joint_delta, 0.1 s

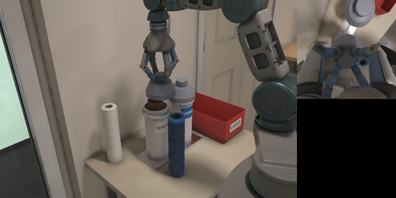R joints 70 -65 19 78 0 83 -155, 524 -192 358, 0 0 -100, -87 50 0, 39, tips 0 -28 155, 29 0 155, 0 29 156, -28 0 156. Torso joints 592. Camera 6 592 716, 53 -73 -43, -82 -57 -5

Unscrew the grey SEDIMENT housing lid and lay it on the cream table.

R562465431591502478540485t500521490i467501482m499464478r533501482
